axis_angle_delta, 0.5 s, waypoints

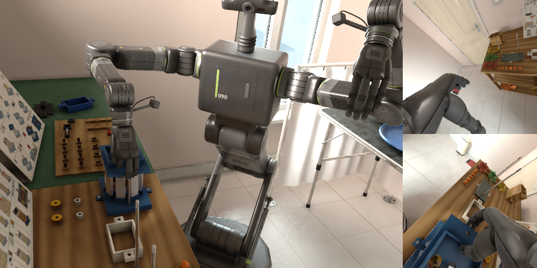R 514 -166 158, -13 -18 -98, 68 70 -22, 40, tips 16 19 124, 24 74 125, 6 73 125, -11 43 56, -22 41 51. L 420 396 477, 0 0 -100, -100 0 0, 96, tips 15 12 123, 21 -106 124, 4 -106 125, -13 -107 122, -28 -104 102. Base. Camera 1345 381 816, -82 -32 -47, -40 91 8

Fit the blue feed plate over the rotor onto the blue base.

right position: -0.2 0.1 -0.3; rotation: -0.26 0.97 0.00 3.1; gripper: 2.5; thumb: 0.1 3.2 -1.0; index: -0.1 -1.6 -0.4; middle: -0.1 -1.6 -0.5; ring: 0.0 0.0 0.0; little: 0.0 0.0 0.0
left position: 0.0 0.1 0.0; rotation: -0.71 0.71 0.04 0.1
base: 0.0 0.0 0.0
